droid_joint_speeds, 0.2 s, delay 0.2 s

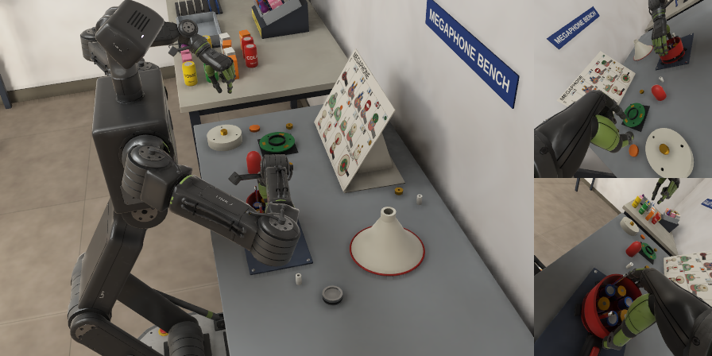R joints 69 39 -91 121 74 -49 -9, 321 -4 79, 0 2 -100, 1 100 2, 96, tips 16 -17 120, 21 113 120, 4 111 123, -12 107 122, -28 105 102. L joints 85 119 -92 108 137 -61 -72, 274 472 200, 14 -15 -98, -69 69 -21, 15, tips 15 -25 124, 15 -68 125, 6 -44 74, -10 -40 66, -21 -39 60. Torso joints 455. Base. Camera 166 -1356 1163, 10 80 -59, 98 -18 -8

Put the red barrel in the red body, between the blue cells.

[-0.05, 0.00, -0.02, -0.03, -0.05, 0.03, -0.02, 0.00, 0.000, 0.000, 0.000, 0.000, 0.000, 0.000, 0.000, 0.000, 0.000, 0.000, 0.000, 0.000, 0.000, 0.000, 0.000, 0.00, 0.00, 0.00, 0.00, 0.00, 0.00, 0.00, 0.84, 0.000, 0.000, 0.000, 0.000, 0.000, 0.000, 0.000, 0.000, 0.000, 0.000, 0.000, 0.000, 0.000, 0.000, 0.000, 0.000, 0.000, 0.000, 0.00]
